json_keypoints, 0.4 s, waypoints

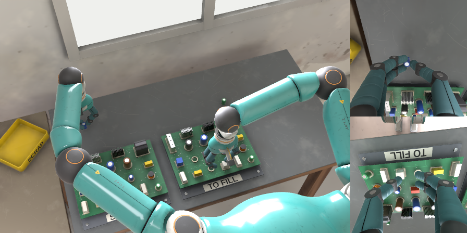R 375 44 72, 1 -1 -100, -8 100 -1, 27, tips 0 -23 147, 12 21 146, -12 21 147. L 614 454 58, 0 0 -100, 9 -100 0, 4, tips 0 11 145, 12 -10 146, -12 -11 146. Base. Camera -244 326 1289, 55 -12 -83, -20 -98 1
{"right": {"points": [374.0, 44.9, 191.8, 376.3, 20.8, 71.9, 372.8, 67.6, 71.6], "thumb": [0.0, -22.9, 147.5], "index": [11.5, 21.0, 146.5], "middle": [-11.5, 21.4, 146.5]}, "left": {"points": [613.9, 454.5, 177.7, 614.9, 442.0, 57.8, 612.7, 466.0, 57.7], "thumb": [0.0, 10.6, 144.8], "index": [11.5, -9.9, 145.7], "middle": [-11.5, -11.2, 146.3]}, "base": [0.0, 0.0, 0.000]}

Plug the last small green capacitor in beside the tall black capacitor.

{"right": {"points": [412.9, 29.2, 219.6, 414.6, 8.1, 99.6, 412.7, 50.4, 99.6], "thumb": [0.0, -20.6, 146.2], "index": [11.5, 19.0, 146.4], "middle": [-11.5, 19.4, 146.5]}, "left": {"points": [569.3, 382.1, 211.4, 568.3, 373.0, 91.3, 569.1, 392.9, 91.5], "thumb": [0.0, 7.6, 143.8], "index": [11.5, -7.9, 145.7], "middle": [-11.5, -7.2, 145.3]}, "base": [0.1, -0.2, 0.000]}
